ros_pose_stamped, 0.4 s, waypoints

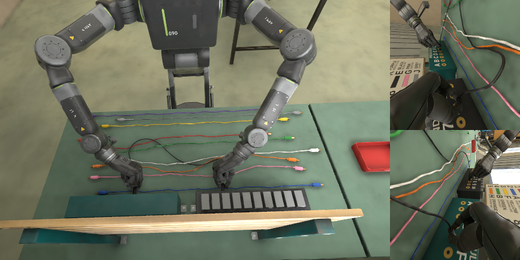R 639 -209 63, 72 2 -69, -1 100 2, 1, tips 15 35 124, 16 58 126, 7 45 62, -10 43 55, -22 42 51. L 644 121 62, 72 -4 -70, 3 100 -2, 2, tips 14 -35 124, 16 -58 125, 7 -45 62, -10 -43 56, -22 -42 51. Base. Camera 832 32 809, -50 -1 -87, 4 100 -3
right_pose: {position: {x: 0.6395, y: -0.2094, z: 0.0630}, orientation: {x: -0.003, y: 0.920, z: 0.010, w: 0.392}}
right_gripper: {position: 0.0014}
right_thumb: {thumb_x: 0.0147, thumb_y: 0.0352, thumb_z: 0.1242}
right_index: {index_x: 0.0157, index_y: 0.0583, index_z: 0.1257}
right_middle: {middle_x: 0.0066, middle_y: 0.0450, middle_z: 0.0623}
right_ring: {ring_x: -0.0100, ring_y: 0.0428, ring_z: 0.0555}
right_little: {little_x: -0.0219, little_y: 0.0418, little_z: 0.0506}
left_pose: {position: {x: 0.6439, y: 0.1214, z: 0.0617}, orientation: {x: 0.012, y: 0.921, z: -0.015, w: 0.390}}
left_gripper: {position: 0.0019}
left_thumb: {thumb_x: 0.0145, thumb_y: -0.0347, thumb_z: 0.1241}
left_index: {index_x: 0.0160, index_y: -0.0582, index_z: 0.1253}
left_middle: {middle_x: 0.0066, middle_y: -0.0450, middle_z: 0.0622}
left_ring: {ring_x: -0.0100, ring_y: -0.0428, ring_z: 0.0560}
left_little: {little_x: -0.0218, little_y: -0.0421, little_z: 0.0508}
base: {forward: 0.0000, left: 0.0000, turn_left: 0.000}

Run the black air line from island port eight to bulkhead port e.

right_pose: {position: {x: 0.6423, y: -0.2098, z: 0.0627}, orientation: {x: 0.002, y: 0.920, z: 0.008, w: 0.393}}
right_gripper: {position: 0.0005}
right_thumb: {thumb_x: 0.0160, thumb_y: 0.0462, thumb_z: 0.1207}
right_index: {index_x: 0.0173, index_y: 0.0466, index_z: 0.1218}
right_middle: {middle_x: 0.0065, middle_y: 0.0450, middle_z: 0.0628}
right_ring: {ring_x: -0.0103, ring_y: 0.0427, ring_z: 0.0556}
right_little: {little_x: -0.0211, little_y: 0.0406, little_z: 0.0515}
left_pose: {position: {x: 0.6467, y: 0.1212, z: 0.0616}, orientation: {x: 0.012, y: 0.921, z: -0.015, w: 0.390}}
left_gripper: {position: 0.0006}
left_thumb: {thumb_x: 0.0167, thumb_y: -0.0444, thumb_z: 0.1211}
left_index: {index_x: 0.0177, index_y: -0.0483, index_z: 0.1215}
left_middle: {middle_x: 0.0066, middle_y: -0.0450, middle_z: 0.0628}
left_ring: {ring_x: -0.0100, ring_y: -0.0427, ring_z: 0.0560}
left_little: {little_x: -0.0211, little_y: -0.0412, little_z: 0.0514}
base: {forward: -0.0001, left: 0.0002, turn_left: 0.000}
